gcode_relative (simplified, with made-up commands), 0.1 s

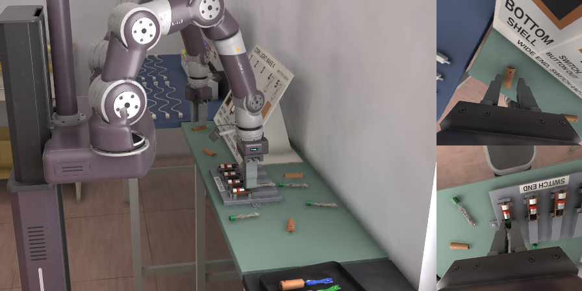R 391 -74 51, 4 0 -100, 0 100 0, 11. L 346 488 33, 0 0 -100, 43 -90 0, 34. Base. Camera 35 -1517 722, 17 92 -36, 98 -18 0

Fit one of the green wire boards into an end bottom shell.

T1 G91 G1 X-0.2 Y0.4 Z-0.2 A0.0 B0.0 C0.0 S8.6
